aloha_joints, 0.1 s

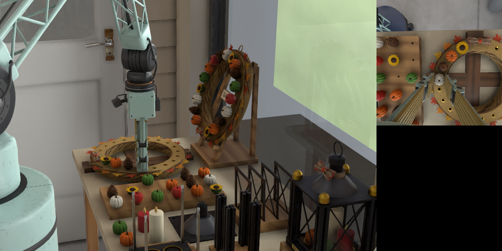R joints 37 57 100 -1 23 63, 655 -477 66, -1 0 -100, 99 -16 -1, 34. Torso joints 283. Base. Camera -1123 -53 858, 89 -29 -35, -31 -95 1
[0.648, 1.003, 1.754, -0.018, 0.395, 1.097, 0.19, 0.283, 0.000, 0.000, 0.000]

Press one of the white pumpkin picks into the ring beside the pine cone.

[0.653, 1.006, 1.758, 0.004, 0.386, 1.071, 0.28, 0.282, 0.000, 0.000, 0.000]
